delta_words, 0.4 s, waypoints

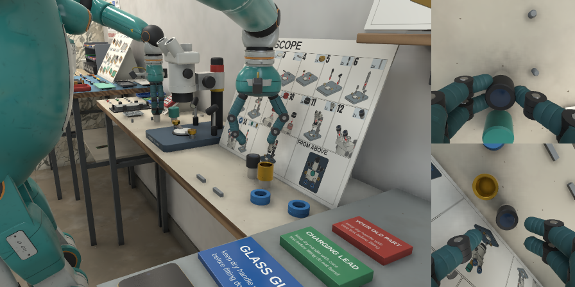R 85 213 696, 0 100 -1, -100 0 9, 44, tips 0 -31 145, 12 30 146, -12 30 147. L -204 254 1162, -1 100 -1, -30 0 95, 20, tips 0 18 144, 12 -19 146, -12 -19 146. Base. Camera 305, 0 31 95, 100 0 0

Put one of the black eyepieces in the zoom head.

R right 0 open 1t500500500i500500500m500500500 L right 1 up 45 near 2 cw 1 close 14t500473486i500522491m500521491
